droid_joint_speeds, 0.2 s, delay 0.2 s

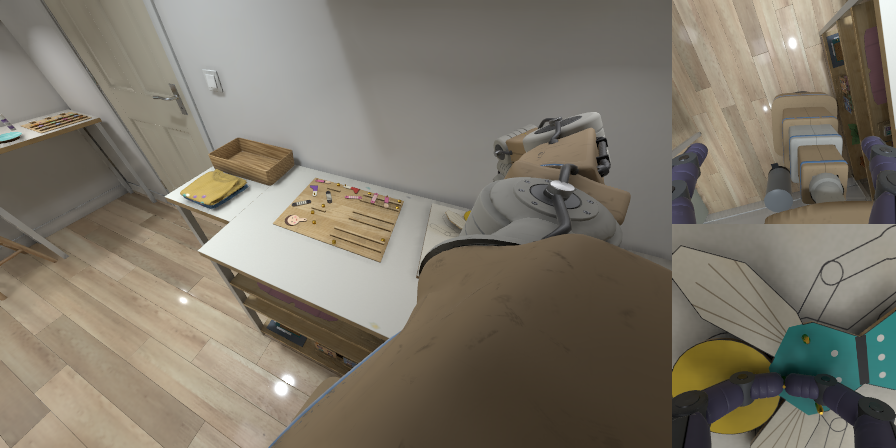R joints 88 98 -128 43 -59 29 -47, 41 -773 37, 0 0 -100, 0 100 0, 0, tips 0 -8 129, 0 8 130. L joints 155 0 -137 82 -57 69 -105, 384 142 410, 0 0 -100, 0 -100 0, 126, tips 0 75 146, 0 -74 147. Torso joints 514. Base. Head -50 45. Camera 70 -66 586, 45 -54 -71, -77 -64 0

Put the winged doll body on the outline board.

[0.02, -0.05, -0.45, 0.12, 0.50, 0.16, 0.38, 1.00, 0.000, 0.000, 0.000, 0.000, -0.004, -0.007, 0.00, 0.00, 0.00, 0.00, 0.00, 0.00, 0.00, 0.00, 0.000, 0.000, 0.000, 0.000, 0.000, 0.000, 0.000, 0.000, 0.000, 0.00, 0.00, 0.00]
